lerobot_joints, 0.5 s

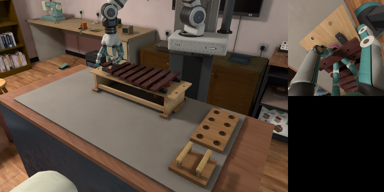R joints 47 22 114 -1 44 -124, 384 -355 173, 0 -1 -100, 23 97 -1, 30, tips 0 -23 146, 89 -29 145, 14 19 145, -14 19 145, -90 -29 145. Torso joints 711. Base. Camera 1327 190 571, -81 -31 -50, -36 93 0
{"j1.pos": 47.5, "j2.pos": 22.4, "j3.pos": 113.6, "j4.pos": -0.5, "j5.pos": 43.8, "j6.pos": -123.6, "grip.pos": 19, "thumb_x.pos": 0.0, "thumb_y.pos": -22.8, "thumb_z.pos": 146.3, "index_x.pos": 88.7, "index_y.pos": -28.8, "index_z.pos": 145.1, "middle_x.pos": 13.7, "middle_y.pos": 18.7, "middle_z.pos": 145.5, "ring_x.pos": -13.6, "ring_y.pos": 18.9, "ring_z.pos": 145.5, "little_x.pos": -89.7, "little_y.pos": -28.8, "little_z.pos": 145.1, "t1.pos": 710.7, "forward.pos": 0.0, "left.pos": 0.0, "turn_left.pos": 0.0}

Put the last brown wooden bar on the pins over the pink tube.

{"j1.pos": 47.5, "j2.pos": 23.5, "j3.pos": 113.7, "j4.pos": -0.5, "j5.pos": 42.7, "j6.pos": -123.6, "grip.pos": 10, "thumb_x.pos": 0.0, "thumb_y.pos": -10.8, "thumb_z.pos": 140.3, "index_x.pos": 88.9, "index_y.pos": -28.7, "index_z.pos": 145.0, "middle_x.pos": 14.5, "middle_y.pos": 9.8, "middle_z.pos": 142.4, "ring_x.pos": -14.6, "ring_y.pos": 10.8, "ring_z.pos": 142.6, "little_x.pos": -90.0, "little_y.pos": -29.0, "little_z.pos": 145.0, "t1.pos": 710.8, "forward.pos": 0.0, "left.pos": 0.0, "turn_left.pos": 0.0}
